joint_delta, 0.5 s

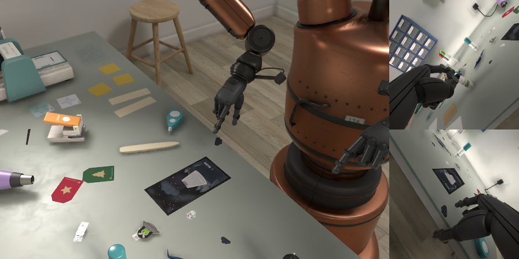R joints 57 65 31 143 4 -71 -61, 369 -206 29, 15 -1 -99, 98 -9 15, 35, tips 19 15 107, 16 91 103, 5 35 59, -8 33 53. L joints -39 56 -55 133 147 60 -153, 485 130 153, 31 -11 -95, -89 33 -33, 0, tips 28 -66 80, 24 -92 102, 4 -34 54, -8 -31 49. Torso joints 201. Camera 1056 185 643, -63 -45 -63, -58 81 0

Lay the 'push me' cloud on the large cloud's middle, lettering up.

R502504497500489493501514t494489498i497487502m499502503r500501502 Lt500500500i500500500m500500500r500500500
